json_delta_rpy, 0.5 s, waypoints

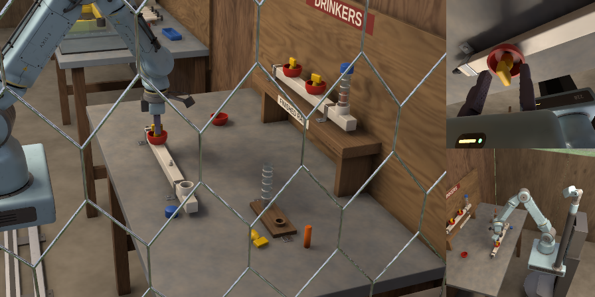R 491 77 95, 0 0 -100, -18 -98 0, 45. Base. Camera 151 -1421 787, 30 84 -44, 94 -33 1

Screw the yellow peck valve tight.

{"arm": {"position": {"x": 2.7, "y": 10.5, "z": -0.8}, "rotation": {"roll": -0.1, "pitch": -0.6, "yaw": 1.4}, "grip": 0.42}, "base": {"forward": 0.0, "left": 0.6, "turn_left": 0.0}}
